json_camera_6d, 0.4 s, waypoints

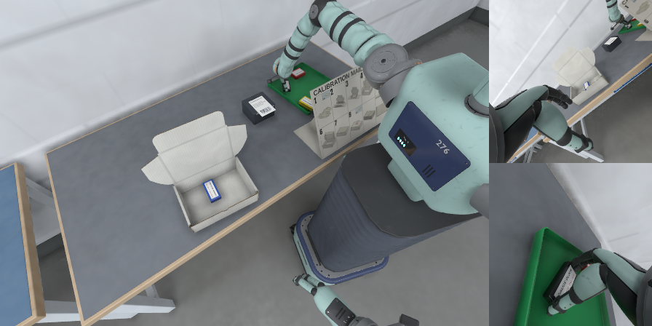R 219 -416 1229, 33 51 80, -1 -84 54, 71, tips 13 -4 105, 17 79 105, 3 80 105. L 150 284 498, -13 37 92, 67 71 -19, 68, tips 13 1 104, 17 -79 105, 3 -79 105. Base. Camera 842, -5 -54 -84
{"right": {"position": [0.219, -0.416, 1.229], "rotation": [-0.943, 0.184, 0.276, -0.007, -0.842, 0.540], "gripper": 0.071, "thumb": [0.013, -0.004, 0.105], "index": [0.017, 0.079, 0.105], "middle": [0.003, 0.080, 0.105]}, "left": {"position": [0.150, 0.284, 0.498], "rotation": [0.727, -0.596, 0.340, 0.675, 0.712, -0.193], "gripper": 0.068, "thumb": [0.013, 0.001, 0.104], "index": [0.017, -0.079, 0.105], "middle": [0.003, -0.079, 0.105]}, "base": [0.000, 0.000, 0.000]}

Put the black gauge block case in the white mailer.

{"right": {"position": [0.217, -0.439, 1.194], "rotation": [-0.943, 0.184, 0.276, -0.006, -0.842, 0.539], "gripper": 0.056, "thumb": [0.013, 0.015, 0.107], "index": [0.017, 0.065, 0.106], "middle": [0.003, 0.073, 0.105]}, "left": {"position": [0.150, 0.283, 0.499], "rotation": [0.727, -0.597, 0.340, 0.675, 0.713, -0.192], "gripper": 0.068, "thumb": [0.013, 0.001, 0.104], "index": [0.017, -0.080, 0.105], "middle": [0.003, -0.080, 0.105]}, "base": [0.000, 0.000, 0.000]}
